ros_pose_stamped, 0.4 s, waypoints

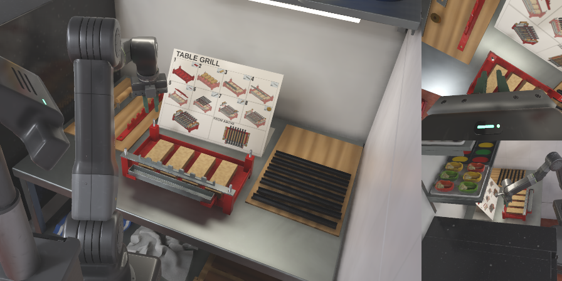R 621 17 177, 9 -3 -100, 36 -93 6, 21. Base. Camera -506 -308 982, 78 8 -62, 15 -99 6
pose: {position: {x: 0.6210, y: 0.0170, z: 0.1772}, orientation: {x: 0.982, y: 0.185, z: 0.043, w: 0.022}}
gripper: {position: 0.0209}
base: {forward: 0.0000, left: 0.0000, turn_left: 0.000}

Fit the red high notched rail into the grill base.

pose: {position: {x: 0.7234, y: 0.0887, z: 0.1684}, orientation: {x: 0.997, y: -0.031, z: 0.076, w: 0.016}}
base: {forward: 0.0000, left: -0.0002, turn_left: 0.000}
